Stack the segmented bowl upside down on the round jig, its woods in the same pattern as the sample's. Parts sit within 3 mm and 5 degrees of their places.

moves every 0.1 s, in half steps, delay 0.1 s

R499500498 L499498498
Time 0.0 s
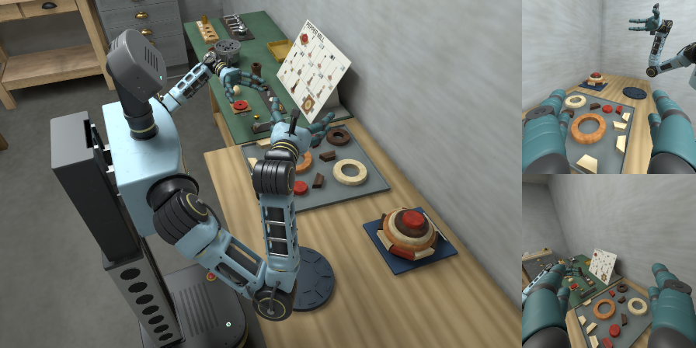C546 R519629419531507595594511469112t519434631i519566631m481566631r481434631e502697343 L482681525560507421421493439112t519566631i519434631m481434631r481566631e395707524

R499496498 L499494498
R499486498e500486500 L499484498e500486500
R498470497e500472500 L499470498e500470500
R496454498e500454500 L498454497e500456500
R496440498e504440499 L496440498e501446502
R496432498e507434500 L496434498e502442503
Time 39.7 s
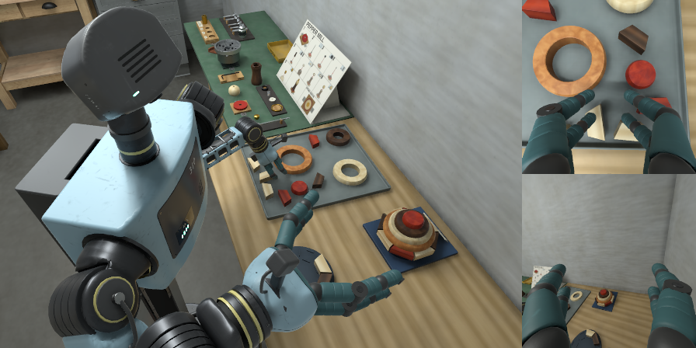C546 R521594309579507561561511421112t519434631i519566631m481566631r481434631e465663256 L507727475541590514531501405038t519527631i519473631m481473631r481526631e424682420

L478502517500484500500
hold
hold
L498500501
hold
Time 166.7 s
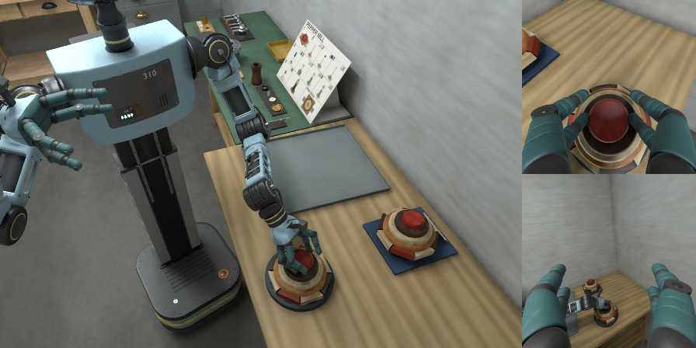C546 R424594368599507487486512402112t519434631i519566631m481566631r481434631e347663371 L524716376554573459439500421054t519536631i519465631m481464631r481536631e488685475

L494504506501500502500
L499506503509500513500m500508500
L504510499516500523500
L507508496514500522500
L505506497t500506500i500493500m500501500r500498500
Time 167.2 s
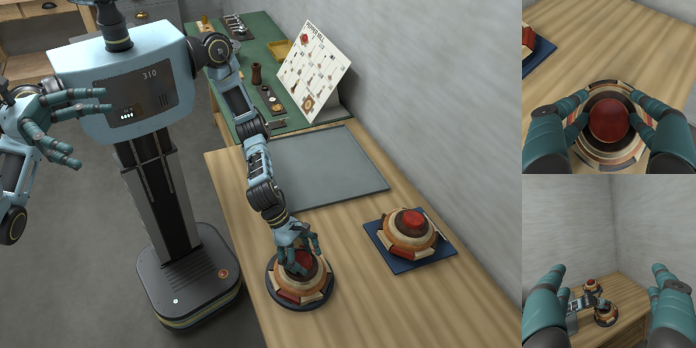C546 R424594368599507487486511402112t519434631i519566631m481566631r481434631e347663371 L524717376548580463439500421054t519536631i519465631m481464631r481536631e489684472

L503504498504500507500t500507500i500492500m500499500r500500501
Lm500498500r500502501
Lm500497500r500502500
Lm500497500r500504500
Lm500496500r500504500
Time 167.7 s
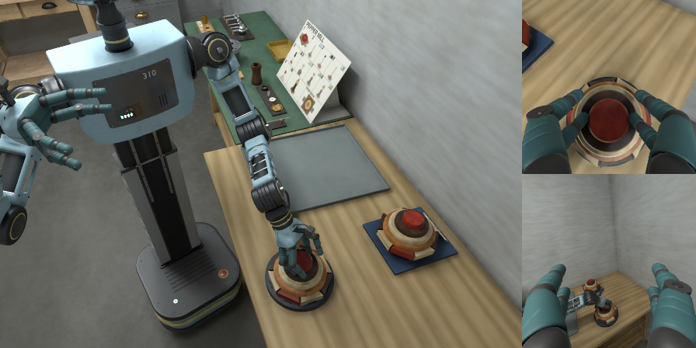C546 R424594368599507487486512402112t519434631i519566631m481566631r481434631e347663371 L524718376545582465439500420068t519542631i519458632m481463631r481538631e489683470

Lm500495500r500505500
Lm500494500r500505500
Lm500494500r500505500
Lm500494500r500502500
Lm500493501
hold
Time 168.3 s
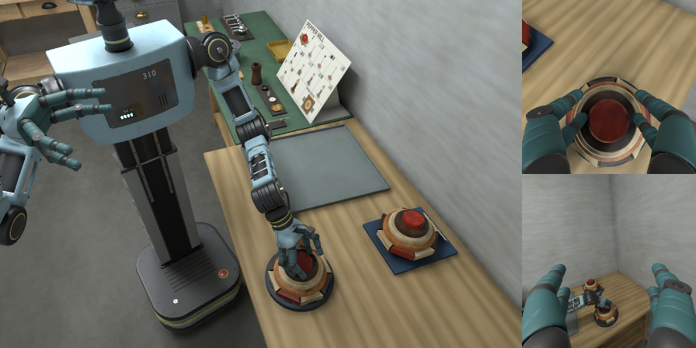C546 R424594367599507487486512402112t519434631i519566631m481566631r481434631e347663371 L524718375545582465439500420069t519542631i519458632m481459631r481543631e489683470

Lm500493500
L502500503
L502490503
L501476504m500499500
L498462504m500503500e512494497
L498446504
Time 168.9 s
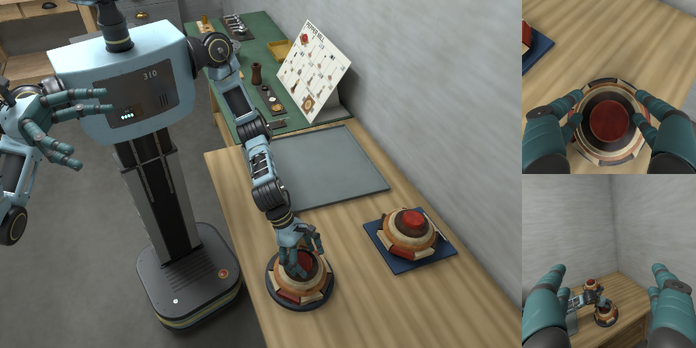C546 R424594368599507487486512402112t519434631i519566631m481566631r481434631e347663371 L525716376545582465439500420069t519542631i519458632m481454631r481543631e489683470

L499430503m500503500
L499408503
L498384504
L491378508e518476469
L484390516e516480473
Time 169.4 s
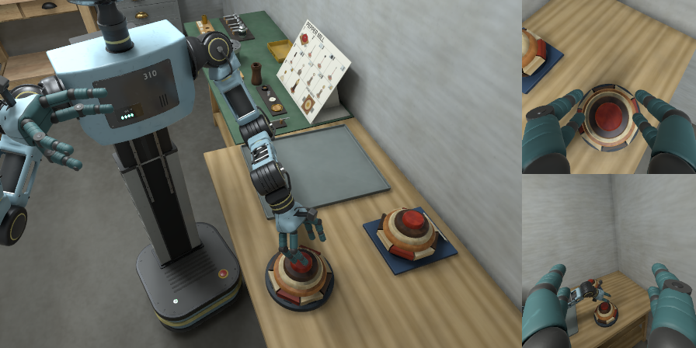C546 R424594368599507487486512402112t519434631i519566631m481566631r481434631e347663371 L524699376545582465439499421069t519542631i519458632m481457631r481543631e492681467

L479424519e509488484
L477468520
L482498517
hold
hold
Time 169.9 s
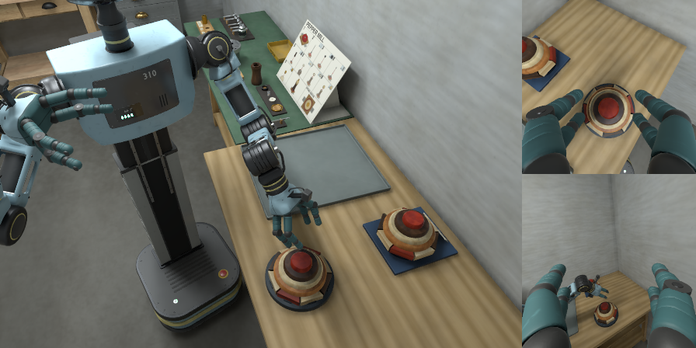C546 R424594368599507487486512402112t519434631i519566631m481566631r481434631e347663371 L520688379545582465439500421069t519542631i519458632m481457631r481543631e493679465

hold
hold
hold
hold
hold
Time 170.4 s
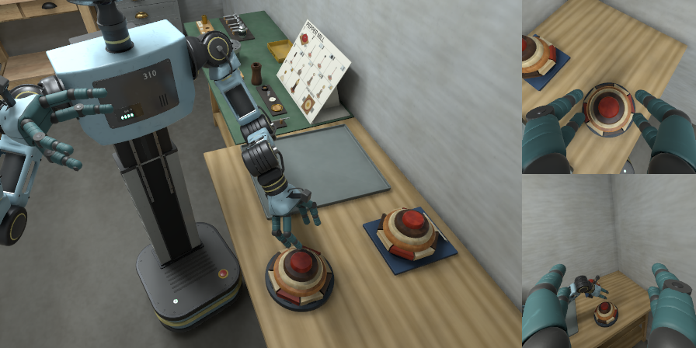C546 R424594368599507487486512402112t519434631i519566631m481566631r481434631e347663371 L520688379545582465439500421069t519542631i519458632m481457631r481543631e493680466

hold
hold
hold
hold
hold
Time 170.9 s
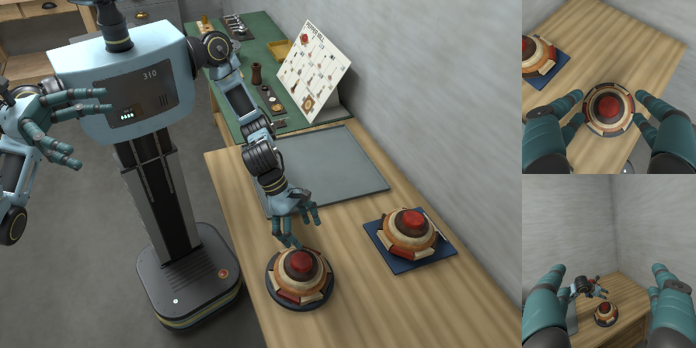C546 R424594368599507487486512402112t519434631i519566631m481566631r481434631e347663371 L520688379545582465439500421069t519542631i519458632m481457631r481543631e493680466

done
